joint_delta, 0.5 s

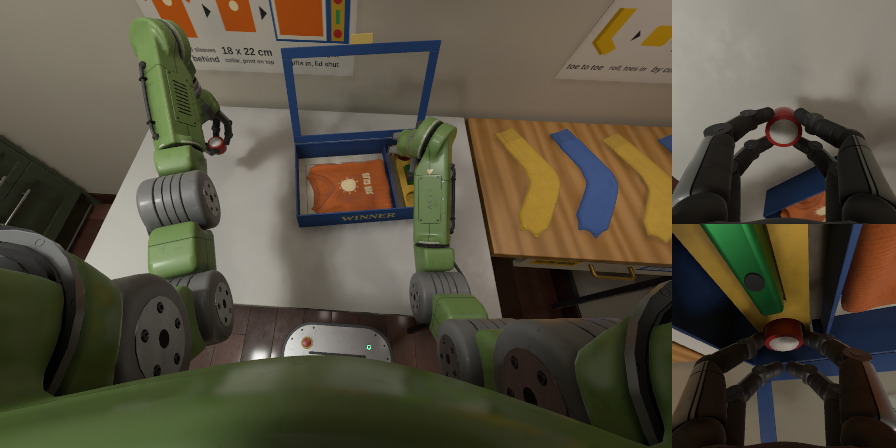R joints -5 9 18 93 148 95 69, 660 -161 65, 65 0 -76, 4 100 4, 36, tips 18 -26 146, 18 26 147, -18 9 142, -18 -9 142. L joints 18 20 62 29 122 145 -104, 585 358 119, 0 0 -100, 88 -47 0, 21, tips 18 18 146, 18 -19 146, -18 -19 146, -18 18 146. Torso joints 651. Base. Camera 96 5 677, 44 3 -90, 7 -100 0

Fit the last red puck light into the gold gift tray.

R500500500500500500500508t500497500i500503500m500504501r500496501 L500500500500500500500486t500490496i501515494m501514495r501485494 B500500500
